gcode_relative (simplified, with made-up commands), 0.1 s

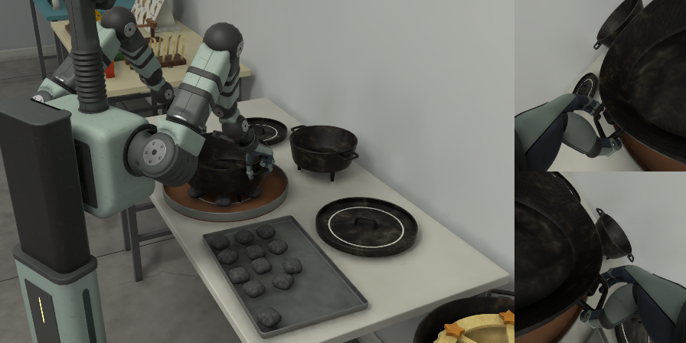R 494 -140 862, -1 0 -100, 98 -19 -1, 45, tips 12 11 104, 20 73 105, 5 64 105, -9 36 48. L 553 174 865, 0 1 -100, -98 19 0, 50, tips 13 -10 104, 20 -76 105, 5 -69 105, -9 -36 48. Base. Camera -739 -1085 1675, 70 54 -46, 61 -79 0

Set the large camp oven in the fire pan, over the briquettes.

T1 G91 G1 X-0.2 Y-0.2 Z-2.4 A0.0 B0.0 C0.0 S46.7
T1 M100 (index) 0.0 1.1 0.0
T1 M100 (middle) 0.0 1.1 0.0
T2 G91 G1 X0.1 Y-0.1 Z-2.8 A0.0 B0.0 C0.0 S51.3
T2 M100 (index) 0.0 -1.1 0.0
T2 M100 (middle) 0.0 -1.1 0.0
